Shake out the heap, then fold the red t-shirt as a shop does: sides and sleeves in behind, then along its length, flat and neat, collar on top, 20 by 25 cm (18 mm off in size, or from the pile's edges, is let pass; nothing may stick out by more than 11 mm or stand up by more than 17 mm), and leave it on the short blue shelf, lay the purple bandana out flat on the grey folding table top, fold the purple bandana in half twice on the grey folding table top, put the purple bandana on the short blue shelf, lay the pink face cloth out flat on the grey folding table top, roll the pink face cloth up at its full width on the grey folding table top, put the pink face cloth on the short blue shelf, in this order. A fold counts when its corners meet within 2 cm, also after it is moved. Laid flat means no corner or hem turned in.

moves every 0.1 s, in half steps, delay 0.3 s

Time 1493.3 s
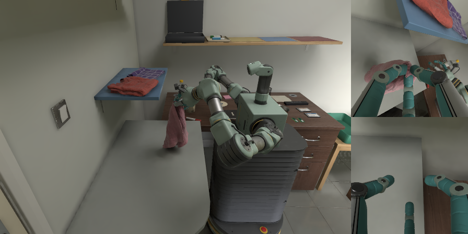C528 R504655577419559500529540587062t500461647i534520646m466520647e581616641 L504608488446553565487418556004t500510648i509495648m493493647e551609389

hold
R503494499 L502494501
R503486499e498488499 L502484501e497488501
R503470499e498474499 L502470501e497474501
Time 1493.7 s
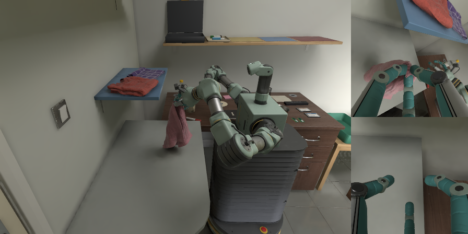C528 R504655577419559500529540587062t500461647i534520646m466520647e581616641 L504608488446553565487418556004t500510648i509495648m493493647e551609389

R503454499e498458499 L503454499e498458499
R503440499e498448499 L503442499e499448502
R503436499e498444499 L503436499e498444504
R501438498e498444499 L503438499e498446504
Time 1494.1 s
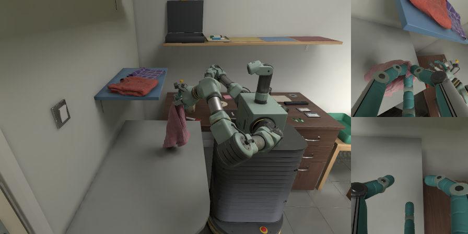C528 R504653577419559500529540587062t500461647i534520646m466520647e581614641 L504606488446553565487418556004t500510648i509495648m493493647e551607389

R501442498e498448499 L503442499e497450501
R501448498e498452499 L503448499e497454501
R503452499e497454501 L503452499e497456501
R503452499e497454501 L503450499e498454499
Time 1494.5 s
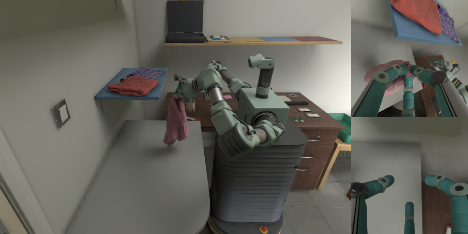C528 R504644577419559500529540587062t500461647i534520646m466520647e582605641 L504598488446553565487418556004t500510648i509495648m493493647e551598389

R503448499e497452501 L503448499e498452499
R503446499e498450499 L503446499e498450499
R503448499e498450499 L503448499e498452499
R503448499e498450499 L503450499e497454501
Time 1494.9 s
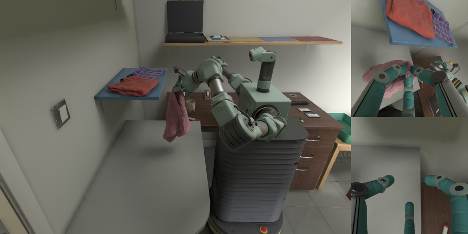C528 R504636577419559500529540587062t500461647i534520646m466520647e581597641 L504589488446553565487418556004t500510648i509495648m493493647e551589389

R503450499e498452499 L503450499e497454501
R501450498e498452499 L503450499e497454501
R501452498e496456500 L503452499e497456501
R503460499e496458500 L503462499e496460498
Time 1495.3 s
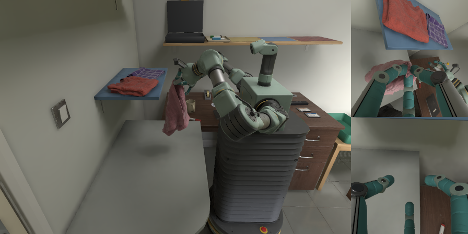C528 R504627577419559500529540587062t500461647i534520646m466520647e582588641 L504581488446553565487418556004t500510648i509495648m493493647e551581389

R503474499e496470500 L503476499e496474495
L503488499
hold
hold
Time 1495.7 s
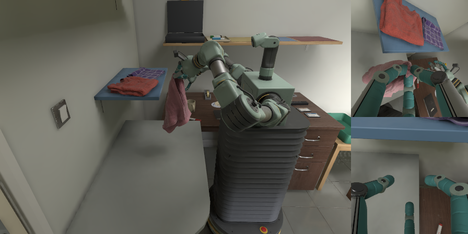C528 R504618577419559500529540587062t500461647i534520646m466520647e581580641 L504572488446553565487418556004t500510648i509495648m493493647e551573389

hold
hold
hold
B499502500
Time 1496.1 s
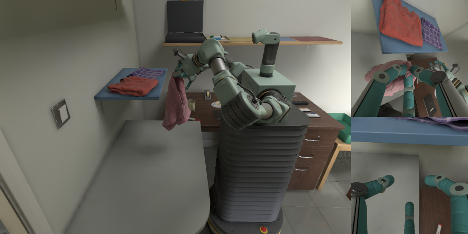C528 R504618577419559500529540587062t500461647i534520646m466520647e581578641 L504571488446553565487418556004t500510648i509495648m493493647e551571389

B497508500
B494519499
B491530498
B488541497
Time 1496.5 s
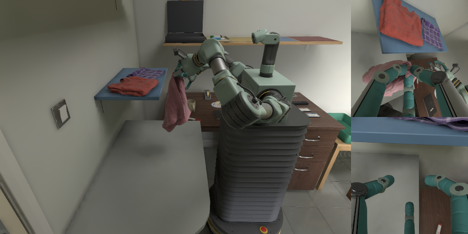C528 R504617577419559500529540587062t500461647i534520646m466520647e581578640 L504571488446553565487418556004t500510648i509495648m493493647e551571389

B486549497
B483557497
B481562497
B480566496
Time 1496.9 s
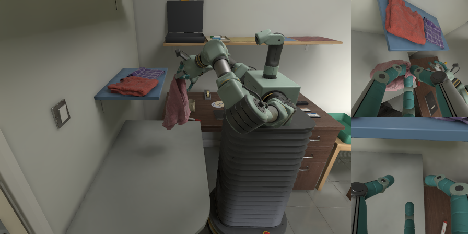C528 R507618570419559500529541586062t500461647i534520646m466520647e584578630 L507571481446554565487419557004t500510648i509495648m493493647e554572378

B480568496
B479569496
B480568496
B481565496
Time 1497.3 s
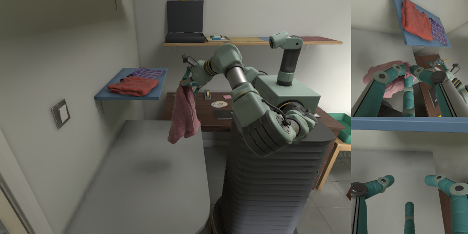C528 R514617543419559501530540586062t500461647i534520646m466520647e592578605 L513571454447553566488418557004t500510648i509495648m493493647e558571354

B483559496
B484552497
B486544497
B489535498
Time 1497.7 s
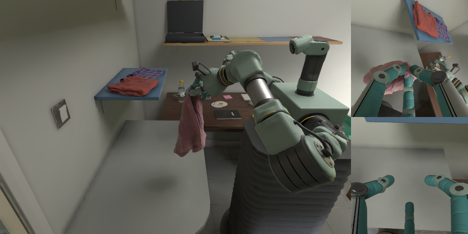C528 R522617516419559502531540586062t500461647i534520646m466520647e600578578 L520571427448553567489418557004t500510648i509495648m493493648e563571327

B493525499
B496514500
hold
hold
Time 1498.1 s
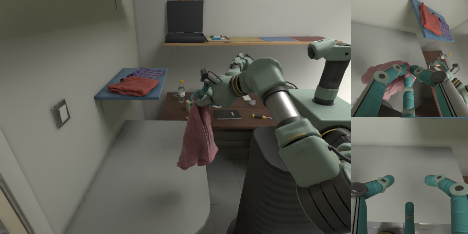C528 R526617499419559503532540586062t500461647i534520646m466520647e606579559 L523571410448553567489418556004t500510648i509495648m493493648e566571309

hold
hold
hold
hold
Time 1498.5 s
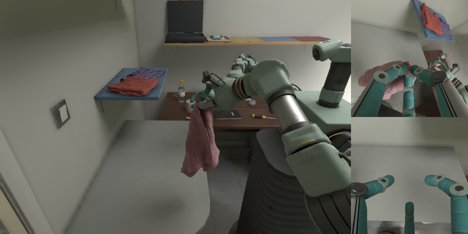C528 R527617494419559503532540586062t500461647i534520646m466520647e607579556 L524571405448553567489418557004t500510648i509495648m493493648e567571306

hold
hold
hold
hold
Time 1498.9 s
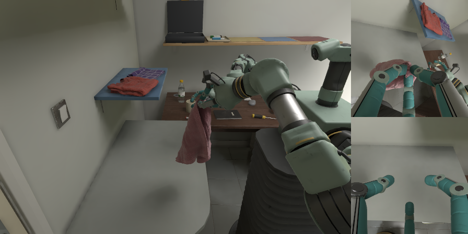C528 R527617495419559502532540586062t500461647i534520646m466520647e606578556 L524571406448553567489418557004t500510648i509495648m493493648e567571305

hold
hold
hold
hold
